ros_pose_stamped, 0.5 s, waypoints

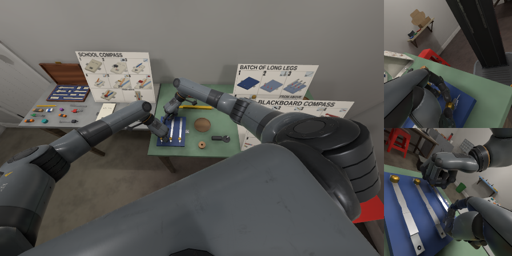R 564 -88 21, -2 14 -99, -14 98 14, 0, tips 35 77 94, 30 110 121, 6 40 65, -13 38 59. L 451 8 24, 0 -1 -100, 77 64 0, 3, tips 17 -32 107, 25 -57 109, 6 -45 64, -14 -43 56. Base. Head -24 61. Camera 108 -26 696, 44 -19 -88, -40 -92 0
right_pose: {position: {x: 0.5643, y: -0.0882, z: 0.0211}, orientation: {x: 0.068, y: -0.995, z: -0.071, w: 0.006}}
right_gripper: {position: 0.0000}
right_thumb: {thumb_x: 0.0350, thumb_y: 0.0772, thumb_z: 0.0941}
right_index: {index_x: 0.0295, index_y: 0.1101, index_z: 0.1208}
right_middle: {middle_x: 0.0056, middle_y: 0.0402, middle_z: 0.0649}
right_ring: {ring_x: -0.0130, ring_y: 0.0378, ring_z: 0.0595}
left_pose: {position: {x: 0.4510, y: 0.0085, z: 0.0236}, orientation: {x: 0.424, y: 0.906, z: -0.002, w: 0.004}}
left_gripper: {position: 0.0027}
left_thumb: {thumb_x: 0.0167, thumb_y: -0.0316, thumb_z: 0.1075}
left_index: {index_x: 0.0248, index_y: -0.0569, index_z: 0.1091}
left_middle: {middle_x: 0.0056, middle_y: -0.0447, middle_z: 0.0636}
left_ring: {ring_x: -0.0136, ring_y: -0.0428, ring_z: 0.0563}
base: {forward: 0.0000, left: 0.0000, turn_left: 0.000}
head: {pan: -0.413, tilt: 1.073}

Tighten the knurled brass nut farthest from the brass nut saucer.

right_pose: {position: {x: 0.5645, y: -0.0885, z: 0.0189}, orientation: {x: 0.069, y: -0.995, z: -0.068, w: 0.006}}
right_thumb: {thumb_x: 0.0350, thumb_y: 0.0770, thumb_z: 0.0943}
right_index: {index_x: 0.0305, index_y: 0.1075, index_z: 0.1216}
right_middle: {middle_x: 0.0056, middle_y: 0.0396, middle_z: 0.0650}
right_ring: {ring_x: -0.0128, ring_y: 0.0378, ring_z: 0.0594}
left_pose: {position: {x: 0.4489, y: 0.0077, z: 0.0225}, orientation: {x: 0.678, y: 0.735, z: 0.000, w: -0.002}}
left_gripper: {position: 0.0000}
left_thumb: {thumb_x: 0.0188, thumb_y: -0.0440, thumb_z: 0.1019}
left_index: {index_x: 0.0238, index_y: -0.0454, index_z: 0.1024}
left_middle: {middle_x: 0.0056, middle_y: -0.0440, middle_z: 0.0641}
left_ring: {ring_x: -0.0134, ring_y: -0.0421, ring_z: 0.0570}
